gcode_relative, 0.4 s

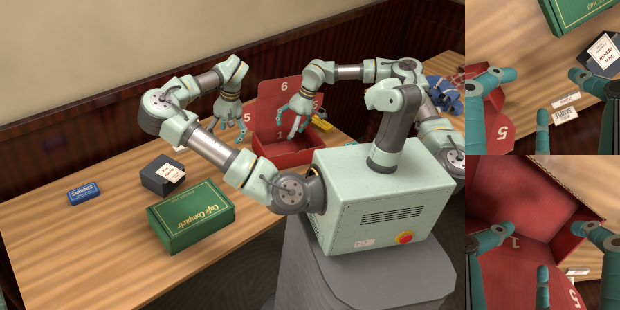R 529 37 909, -3 29 -96, -19 94 29, 81, tips 0 -49 147, 42 24 147, -42 24 146. L 421 305 1006, 2 11 -99, -43 90 9, 74, tips 0 45 147, 39 -23 146, -39 -22 146. Base. Camera -541 458 1796, 73 -14 -67, -18 -98 0

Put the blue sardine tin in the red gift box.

T1 G91 G1 X0.0 Y0.0 Z0.0 A0.0 B0.0 C0.0 S81.5
T2 G91 G1 X-16.9 Y87.9 Z22.3 A7.9 B-2.4 C16.2 S73.1
